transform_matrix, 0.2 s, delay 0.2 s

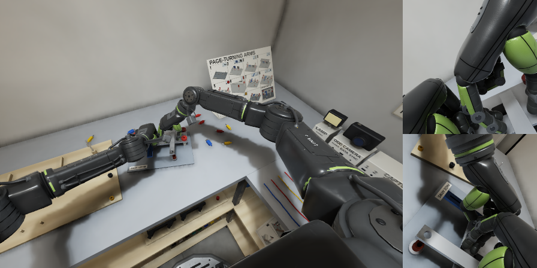R 579 -99 62, 0 0 -100, 28 96 0, 30, tips 15 24 125, 24 69 125, 7 70 125, -10 41 66, -22 39 60. L 610 -42 53, 30 -26 -92, -93 15 -34, 0, tips 21 -44 81, 17 -48 125, 6 -43 74, -10 -40 67, -22 -39 60. Base. Head -23 46. Camera 95 -32 575, 64 -27 -72, -39 -92 0
right matrix: -0.959 0.283 0.003 0.579 0.283 0.959 -0.001 -0.099 -0.003 0.000 -1.000 0.062; gripper: 0.030; thumb: 0.015 0.024 0.125; index: 0.024 0.069 0.125; middle: 0.007 0.070 0.125; ring: -0.010 0.041 0.066; little: -0.022 0.039 0.060
left matrix: -0.226 -0.928 0.297 0.610 -0.954 0.150 -0.260 -0.042 0.197 -0.342 -0.919 0.053; gripper: 0.000; thumb: 0.021 -0.044 0.081; index: 0.017 -0.048 0.125; middle: 0.006 -0.043 0.074; ring: -0.010 -0.040 0.067; little: -0.022 -0.039 0.060
base: 0.000 0.000 0.000
head: -0.400 0.798

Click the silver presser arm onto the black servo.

right matrix: -0.957 0.291 0.002 0.580 0.291 0.957 0.004 -0.099 -0.001 0.005 -1.000 0.060; gripper: 0.031; index: 0.024 0.070 0.125; little: -0.021 0.039 0.060
left matrix: -0.222 -0.933 0.285 0.610 -0.956 0.150 -0.253 -0.041 0.193 -0.328 -0.925 0.041; thumb: 0.021 -0.045 0.081; index: 0.016 -0.050 0.125
